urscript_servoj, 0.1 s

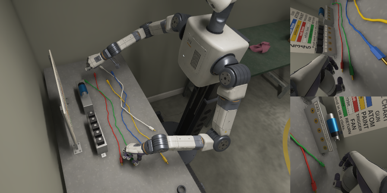R joints 15 55 -28 105 13 -52 13, 578 -406 113, 29 -48 -83, 93 35 12, 13, tips 17 27 106, 17 66 108, 6 44 74, -10 40 66, -22 39 60. L joints 4 23 -8 104 33 -58 -59, 552 256 43, 45 30 -84, -51 86 3, 14, tips 18 -27 106, 17 -67 108, 6 -44 74, -10 -40 66, -21 -39 59. Torso joints 833. Base. Camera 716 612 1026, -32 -56 -76, -91 40 9
servoj([0.2540, 0.9540, -0.4813, 1.8314, 0.2338, -0.9118, 0.2224]) # right
rq_move(221) # right
set_thumb([0.017, 0.027, 0.106]) # right
set_index([0.017, 0.066, 0.108]) # right
set_middle([0.006, 0.044, 0.074]) # right
set_ring([-0.010, 0.040, 0.066]) # right
set_little([-0.022, 0.039, 0.060]) # right
servoj([0.0748, 0.4000, -0.1360, 1.8077, 0.5689, -1.0173, -1.0377]) # left
rq_move(219) # left
set_thumb([0.018, -0.027, 0.106]) # left
set_index([0.017, -0.067, 0.108]) # left
set_middle([0.006, -0.044, 0.074]) # left
set_ring([-0.010, -0.040, 0.066]) # left
set_little([-0.021, -0.039, 0.059]) # left
set_torso([0.833])
set_base([0.000, 0.000, 0.0000])

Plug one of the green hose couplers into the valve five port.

servoj([0.2809, 0.9386, -0.4984, 1.7906, 0.2568, -0.8930, 0.1957]) # right
set_index([0.018, 0.067, 0.107]) # right
set_little([-0.021, 0.039, 0.059]) # right
servoj([0.0761, 0.3995, -0.1363, 1.8060, 0.5691, -1.0174, -1.0380]) # left
rq_move(218) # left
set_thumb([0.017, -0.027, 0.106]) # left
set_index([0.018, -0.068, 0.108]) # left
set_middle([0.006, -0.044, 0.075]) # left
set_base([0.000, 0.000, 0.0005])
